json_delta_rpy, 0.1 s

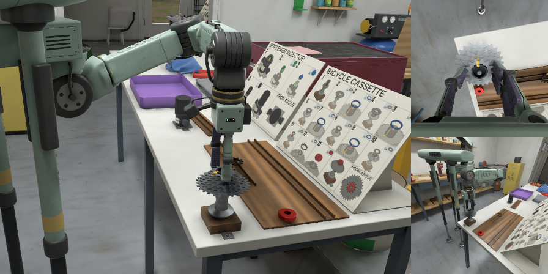R 366 -401 941, 2 0 -100, 62 78 1, 54. Base. Camera -237 -909 1322, 68 63 -37, 70 -72 5

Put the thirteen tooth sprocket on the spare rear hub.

{"arm": {"rotation": {"roll": 0.0, "pitch": 0.2, "yaw": 0.0}, "grip": 0.57}}
